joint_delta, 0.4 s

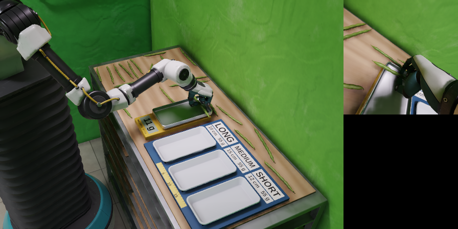R joints 14 37 84 24 -64 21, 502 -506 52, 0 0 -100, 92 -39 0, 5, tips 18 31 107, 19 59 108, 6 43 66, -10 41 59, -22 41 54. Torso joints 428. Base. Camera -376 -1231 966, 54 54 -65, 71 -70 0

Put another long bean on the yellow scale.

R494503513501493507504t500499499i499506500m500500507r500499506l501498504 B500500500
